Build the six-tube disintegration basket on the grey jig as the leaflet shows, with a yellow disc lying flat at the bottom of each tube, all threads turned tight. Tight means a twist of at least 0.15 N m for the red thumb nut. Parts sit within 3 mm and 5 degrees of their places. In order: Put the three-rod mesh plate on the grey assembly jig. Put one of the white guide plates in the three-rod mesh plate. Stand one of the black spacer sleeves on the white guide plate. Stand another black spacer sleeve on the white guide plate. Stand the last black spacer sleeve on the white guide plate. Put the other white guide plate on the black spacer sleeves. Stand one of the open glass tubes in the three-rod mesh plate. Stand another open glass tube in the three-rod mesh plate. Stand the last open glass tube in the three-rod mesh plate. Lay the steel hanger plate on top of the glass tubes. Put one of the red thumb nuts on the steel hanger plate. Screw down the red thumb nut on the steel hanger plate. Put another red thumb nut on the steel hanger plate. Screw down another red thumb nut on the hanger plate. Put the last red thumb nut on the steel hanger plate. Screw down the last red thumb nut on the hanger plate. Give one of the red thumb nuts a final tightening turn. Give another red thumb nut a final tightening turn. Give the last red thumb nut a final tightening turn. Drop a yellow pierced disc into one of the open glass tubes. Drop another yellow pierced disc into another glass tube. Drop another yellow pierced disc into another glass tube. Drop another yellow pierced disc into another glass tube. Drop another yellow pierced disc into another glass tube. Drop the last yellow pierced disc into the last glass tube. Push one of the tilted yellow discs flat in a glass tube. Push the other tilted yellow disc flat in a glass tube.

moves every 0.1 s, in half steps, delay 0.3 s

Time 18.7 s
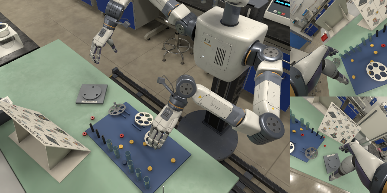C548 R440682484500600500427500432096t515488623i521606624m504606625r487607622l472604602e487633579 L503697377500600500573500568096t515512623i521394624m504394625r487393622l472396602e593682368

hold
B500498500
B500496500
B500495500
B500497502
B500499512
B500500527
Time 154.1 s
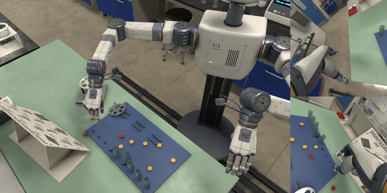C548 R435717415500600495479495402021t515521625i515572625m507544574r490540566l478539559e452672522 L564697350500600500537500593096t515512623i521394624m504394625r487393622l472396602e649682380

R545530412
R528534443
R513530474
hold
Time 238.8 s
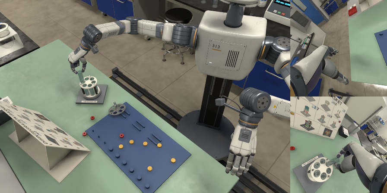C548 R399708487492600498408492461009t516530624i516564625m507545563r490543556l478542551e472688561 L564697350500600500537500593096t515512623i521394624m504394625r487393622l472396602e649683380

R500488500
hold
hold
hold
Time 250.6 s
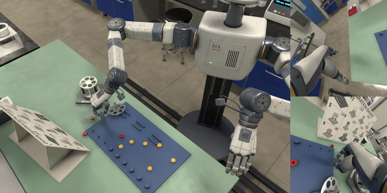C548 R431731432494600499408494461009t516530624i516564625m507545563r490543556l478542551e453672525 L564697350500600500537500593096t515512623i521394624m504394625r487393622l472396602e649683380

R500506500502500498500
R500500500500500500500
hold
hold
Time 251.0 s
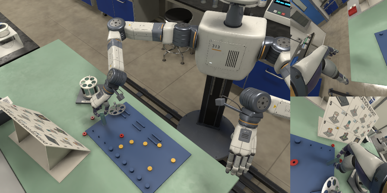C548 R431732432495600499408495461009t515530624i516564625m507545563r490543556l478542551e453672525 L564697350500600500537500593096t515512623i521394624m504394625r487393622l472396602e649683380

hold
hold
hold
Rt501509498i501492498
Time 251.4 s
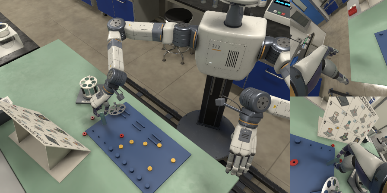C548 R431732432495600499408495461009t515530624i516564625m507545563r490543556l478542551e453672525 L564697350500600500537500593096t515512623i521394624m504394625r487393622l472396602e649683380

Rt500503499i500497499
Rt500499500i500501500
Rt500497500i500503500
Rt500495500i500505500
Rt500490500i500510500m500499505r500498504l501498503
Rt500492500i499507500m500499506r500499503l500499503
Rm500500506r500498506l501498505
Rm500500506r500500504l500499503
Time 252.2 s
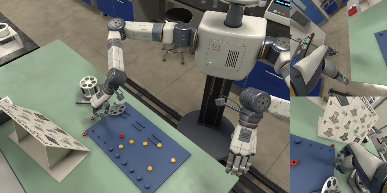C548 R431732432495600499408495461016t515525624i516569625m507545563r490543556l478542551e453672525 L564697350500600500537500593096t515512623i521394624m504394625r487393622l472396602e649683380

Rm500500505r500500504
Rr500500502l500500502
Rm499500502r500500502
Rr500500502
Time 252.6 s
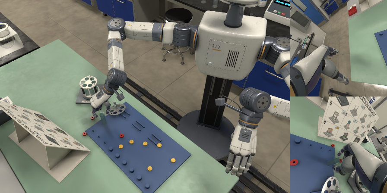C548 R431732432495600499408495461025t515519624i515574625m507544571r490541562l478540556e453672525 L564697350500600500537500593096t515512623i521394624m504394625r487393622l472396602e649683380

Rm500500501l501500502
Rr500499501
Rr500499501
R500490500t500503500i500497500
R500474500t501507499i501493499m500500498r500500499l500500499
R500462500500504500500t500502500i500498500m499500500r499500500l500499500
R500456498500510500500t501506499i501494499m500500499r500500499l500500499
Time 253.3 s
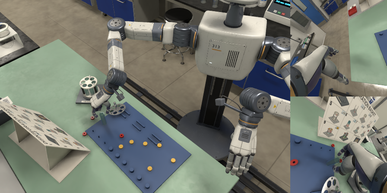C548 R431732432495600499408495461025t515519624i515575625m506544574r490541566l479539559e453672525 L564697350500600500537500593096t515512623i521394624m504394625r487393622l472396602e649683380

R498470498498512500500t500499501i500502501m500500501r500500501l500500501
R498492498498510500500
R498510502500508500500
Rt500499500
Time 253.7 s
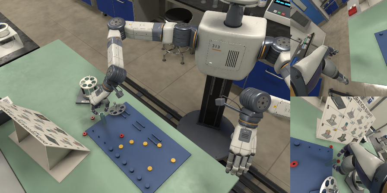C548 R431726432495600499407495464018t515523624i516570625m506544573r490540565l479539559e453671525 L564697350500600500537500593096t515512623i521394624m504394625r487393622l472396602e649683380

R500504500
hold
hold
R500514500
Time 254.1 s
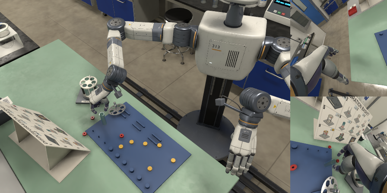C548 R431725432495600499405495469020t515522625i516572626m506544574r490540566l478539560e453671524 L564697350500600500537500593096t515512623i521394624m504394625r487393622l472396602e649683380

R500528500498500500500
R500534500
R500530500
R500518500
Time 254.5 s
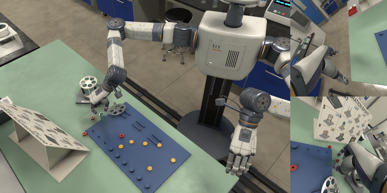C548 R431726432495600499405495470020t515522625i516572626m506544574r490540566l478539560e452671524 L564697350500600500537500593096t515512623i521394624m504394625r487393622l472396602e649683380

hold
hold
hold
Rt500511500i500488500
